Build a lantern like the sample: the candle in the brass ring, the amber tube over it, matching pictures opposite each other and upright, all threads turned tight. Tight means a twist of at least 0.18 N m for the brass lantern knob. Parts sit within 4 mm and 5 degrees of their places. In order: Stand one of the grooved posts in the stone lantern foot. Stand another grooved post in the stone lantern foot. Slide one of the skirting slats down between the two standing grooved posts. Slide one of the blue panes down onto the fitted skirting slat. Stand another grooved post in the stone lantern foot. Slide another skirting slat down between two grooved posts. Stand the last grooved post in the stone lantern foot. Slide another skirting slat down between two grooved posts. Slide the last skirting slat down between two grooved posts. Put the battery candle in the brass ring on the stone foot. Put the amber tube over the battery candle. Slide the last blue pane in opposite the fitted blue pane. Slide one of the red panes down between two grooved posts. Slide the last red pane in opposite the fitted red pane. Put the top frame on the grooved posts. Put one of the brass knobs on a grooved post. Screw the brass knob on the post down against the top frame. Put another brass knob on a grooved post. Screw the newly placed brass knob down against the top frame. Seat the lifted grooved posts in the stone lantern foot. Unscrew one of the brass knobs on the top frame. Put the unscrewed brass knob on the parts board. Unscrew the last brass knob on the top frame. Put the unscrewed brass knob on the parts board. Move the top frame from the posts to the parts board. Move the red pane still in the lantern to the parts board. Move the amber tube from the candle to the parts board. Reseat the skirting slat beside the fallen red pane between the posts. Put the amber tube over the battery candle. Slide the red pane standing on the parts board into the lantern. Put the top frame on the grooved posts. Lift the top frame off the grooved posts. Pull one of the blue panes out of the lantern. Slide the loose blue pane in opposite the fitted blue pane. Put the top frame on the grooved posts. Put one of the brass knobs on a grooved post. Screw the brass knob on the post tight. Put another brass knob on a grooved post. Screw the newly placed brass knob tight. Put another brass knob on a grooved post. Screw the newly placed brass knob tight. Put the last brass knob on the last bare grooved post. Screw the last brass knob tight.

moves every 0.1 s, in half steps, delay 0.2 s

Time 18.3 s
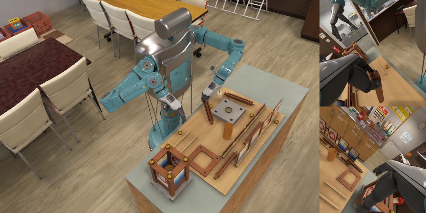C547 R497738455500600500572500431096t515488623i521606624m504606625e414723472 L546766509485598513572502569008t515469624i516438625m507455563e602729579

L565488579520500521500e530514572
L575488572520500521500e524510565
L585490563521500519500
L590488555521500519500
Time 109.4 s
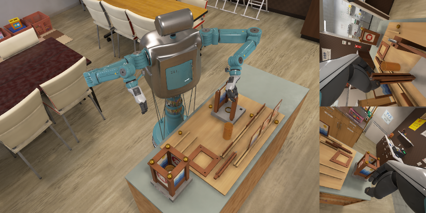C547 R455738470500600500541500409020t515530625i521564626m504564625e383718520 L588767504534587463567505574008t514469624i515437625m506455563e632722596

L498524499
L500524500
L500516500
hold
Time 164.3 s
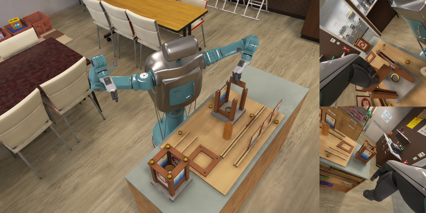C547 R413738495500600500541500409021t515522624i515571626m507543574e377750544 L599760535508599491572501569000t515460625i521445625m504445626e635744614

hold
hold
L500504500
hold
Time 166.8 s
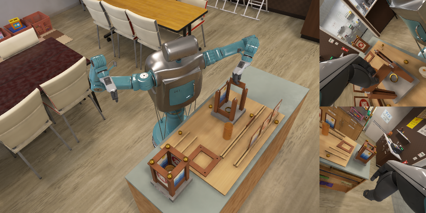C547 R413738495500600500541500409021t515522624i515571626m507543574e377750544 L599762536507599493573500568000t515460625i521445625m504446625e635745614

hold
L500532500
L500564500
L500582500
L500584500
L500586500501500498500
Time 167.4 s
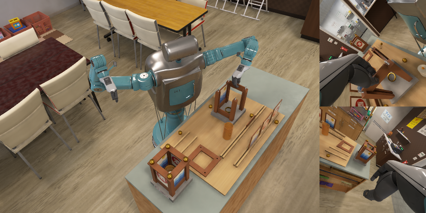C547 R413738495500600500541500409021t515522624i515571626m507543574e377750544 L599770535507599493573500568000t515460625i521445625m504446625e635748615

L500586500
L497586501
L499584502
L500574500
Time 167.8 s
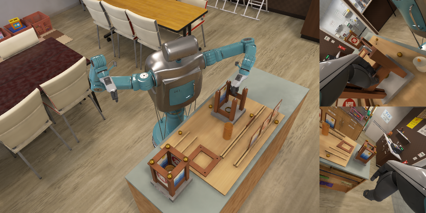C547 R413738495500600500541500409021t515522624i515571626m507543574e377750544 L599789535508599493573499568000t515460625i521445625m504446625e635754619

L500560500
L500546500
L500534500
L500520500
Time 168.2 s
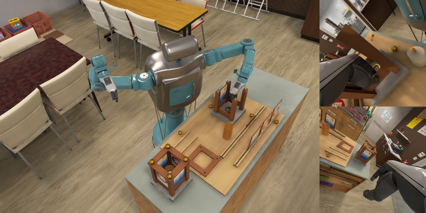C547 R413738495500600500541500409021t515522624i515571626m507543574e377750544 L598804536508599493573499568000t515460625i521445625m504446625e634757621

hold
L500502500502500501500
hold
hold
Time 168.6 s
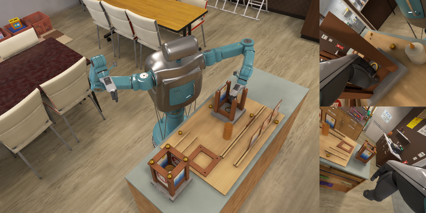C547 R413738495500600500541500409021t515522624i515571626m507543574e377750544 L598807536508599493573499568000t515460625i521445625m504446625e634758622

Lt500490497i500506498m500504498
Lt500497499i500502499m500502499
Lt500501500i500499500m500499500
Lt500501500m500499500
Lt500501500i500498500m500498500
Lt500502500i500497500m500497500
Lt500506499i500494500m500494500
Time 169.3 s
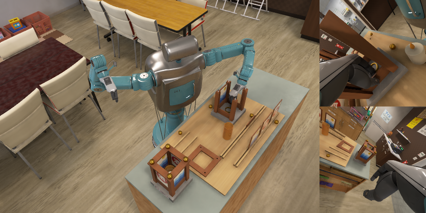C547 R413738495500600500541500409021t515522624i515571626m507543574e377750544 L598807535507600494573499568004t515463625i521444625m504445625e634758621

Lt500508499i500492500m500492500
Li500495500
hold
hold
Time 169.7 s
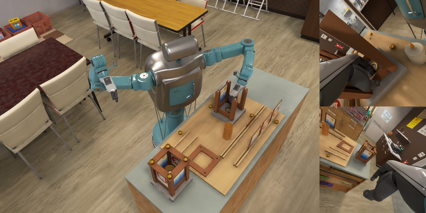C547 R413738495500600500541500409021t515522624i515571626m507543574e377750544 L598807536507600494573499568016t515468624i521437625m504438625e634758621

hold
hold
L500466500t500501500i500499500m500499500
L500432500500504500500
L500408500500516500500
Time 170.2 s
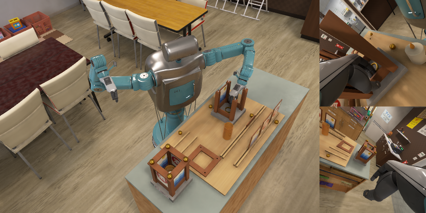C547 R413738495500600500541500409021t515522624i515571626m507543574e377750544 L598807536507600494573499568020t515471624i521436625m504436625e634758621

L500398500500528500500
L502392501500534500500
L503392499500538500500
L502396494500538500500
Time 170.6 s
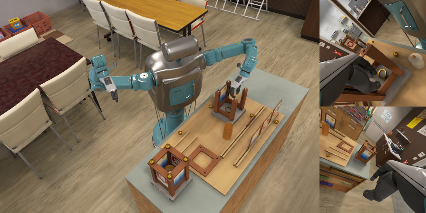C547 R413738495500600500541500409021t515522624i515571626m507543574e377750544 L599787536507599492582499557022t515472624i521435625m504435625e635754618

L504402489500538500500e502450445
L511414478502538501500e499446437
L520430465502536501500
L532456441500536500500
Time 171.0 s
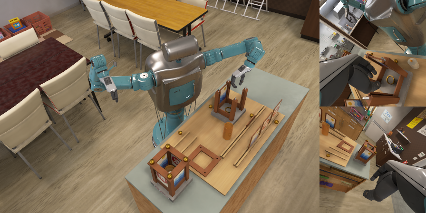C547 R413738495500600500541500409021t515522624i515571626m507543574e377750544 L599765534504599490595499532022t515472624i521435625m504435625e636745608

L541478422500538500500
L548492409501538498500e477470390
L551500404499536497500e466474384
L549510408499536497500e456482377
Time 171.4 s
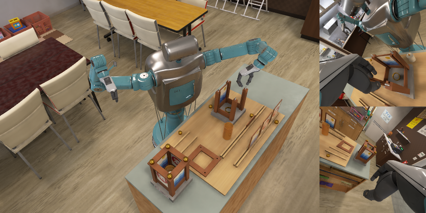C547 R413738495500600500541500409021t515522624i515571626m507543574e377750544 L606756521500600490600500504022t515472624i521435625m504435625e635736590

L544522416501536498500
L533546438501536498500e451508401
L523568458499536497500e461504431
L516586476499536497500e474512456
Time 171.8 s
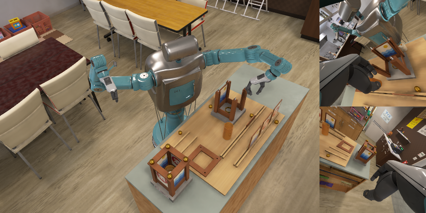C547 R413738495500600500541500409021t515522624i515571626m507543574e377750544 L616759502497600491597500477022t515472624i521435625m504435625e625733564

L510596487499538497500e486530469
L505606493499538497500e500544478
L503608497498536499500e502546484
L502604501500532500500e498544484
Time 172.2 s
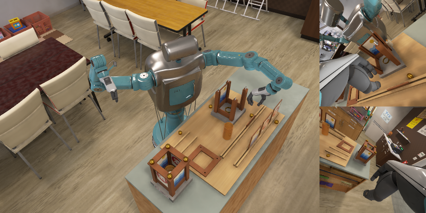C547 R413738495500600500541500409021t515522624i515571626m507543574e377750544 L618777498495600491587500451022t515472624i521435625m504435625e619737552

L500598500500528500500
L501586498500518500500
L500568500500508500500
L500538500
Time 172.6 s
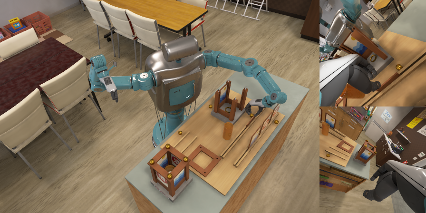C547 R413738495500600500541500409021t515522624i515571626m507543574e377750544 L618799497493599492574500433022t515472624i521435625m504435625e619746548

hold
L500500500498500499500
hold
hold
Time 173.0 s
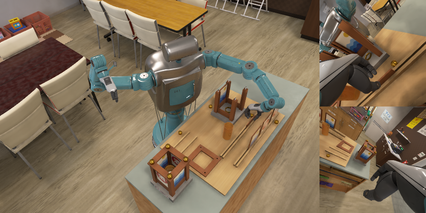C547 R413738495500600500541500409021t515522624i515571626m507543574e377750544 L618806497493599492573500431022t515472624i521435625m504435625e619751547

hold
hold
L500516500
L500534500
L500542500
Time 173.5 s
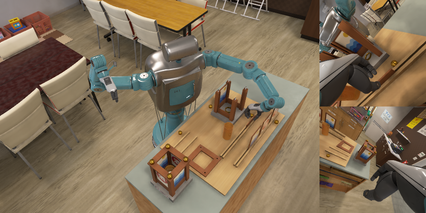C547 R413738495500600500541500409021t515522624i515571626m507543574e377750544 L618806497493599492572499431022t515472624i521435625m504435625e619751548

L500538500
L500522500
hold
hold
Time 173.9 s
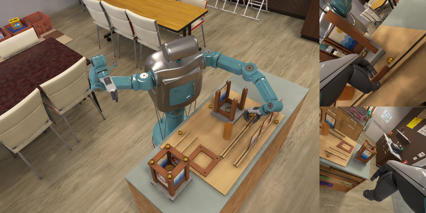C547 R413738495500600500541500409021t515522624i515571626m507543574e377750544 L618814497493599492573499431022t515472624i521435625m504435625e619755548

Lt500498500i500501500m500503500
L500500500t500496500i500503500m500505500
hold
Lt500497500i500503500m500505500
Lt500497500i500503500m500505500
Li500503500m500505500
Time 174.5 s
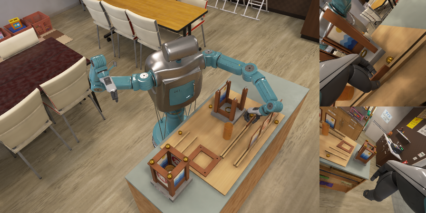C547 R413738495500600500541500409021t515522624i515571626m507543574e377750544 L618815497493599492572499431016t515469624i521437625m504439625e619756547

Lt500497500i500504500m500505500
Lt500497500i500504500m500505500
Lt500497501i500504501m500505500
Lt500497500i500504500m500500499
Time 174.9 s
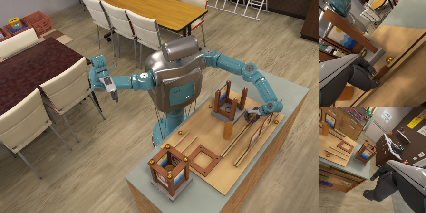C547 R413738495500600500541500409021t515522624i515571626m507543574e377750544 L618815497493599492573499431008t515466624i521441625m504444625e619756547

Lt500501500i500505500m500500499
Lt500497499i500502499m500503499
Lt501493498i500504498m501506499
Lt501487496i499507497m501507498
